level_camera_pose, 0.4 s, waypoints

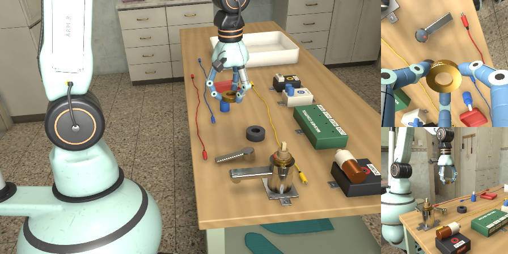R 81 385 755, 0 100 -1, -58 0 81, 43, tips 0 -30 146, 25 15 146, -25 15 146. Base. Camera 562, -4 54 84, 100 7 0
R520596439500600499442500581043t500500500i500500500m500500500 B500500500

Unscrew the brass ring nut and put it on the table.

R515614449500600500451500587028t500520492i475484486m525485486 B499500500
